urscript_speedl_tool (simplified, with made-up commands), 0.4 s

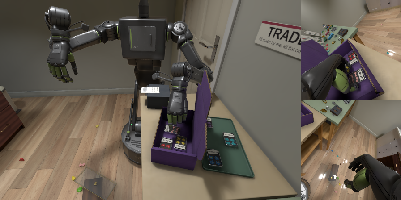R -336 268 576, 3 97 24, -13 24 -96, 36, tips 15 21 124, 21 72 125, 4 72 125, -12 73 122, -28 75 109. L 92 427 453, 3 100 -1, 22 0 98, 34, tips 15 -13 125, 15 -80 125, 6 -44 74, -10 -40 66, -22 -39 59. Base. Camera 481, 0 56 83, 100 0 0

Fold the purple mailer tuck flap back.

right: speedl(in_tool([0.000, 0.000, 0.000, 0.00, 0.00, 0.00]), a=5)
right: rq_move(159)
right: set_thumb([0.000, 0.000, 0.000])
right: set_index([0.000, 0.000, 0.000])
right: set_middle([0.000, 0.000, 0.000])
right: set_ring([0.000, 0.000, 0.000])
right: set_little([0.000, 0.000, 0.000])
left: speedl(in_tool([0.111, 0.035, -0.162, -0.02, -0.03, -0.04]), a=5)
left: rq_move(165)
left: set_thumb([0.000, 0.000, 0.000])
left: set_index([0.000, 0.000, 0.000])
left: set_middle([0.000, 0.000, 0.000])
left: set_ring([0.000, 0.000, 0.000])
left: set_little([0.000, 0.000, 0.000])
set_base([0.000, 0.000, 0.000])
